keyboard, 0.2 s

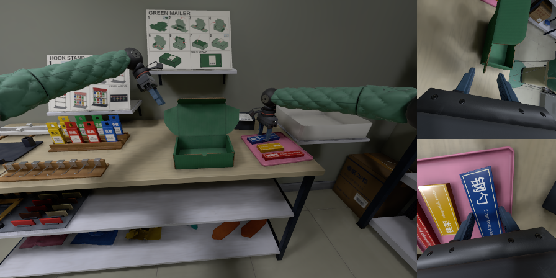R 296 430 799, 0 100 0, -31 0 95, 54. L -214 229 746, 52 83 -20, 7 -28 -96, 50. Base. Head -5 29. Camera 457, 0 49 87, 100 0 0

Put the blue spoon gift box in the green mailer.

R> r2 s1 x3
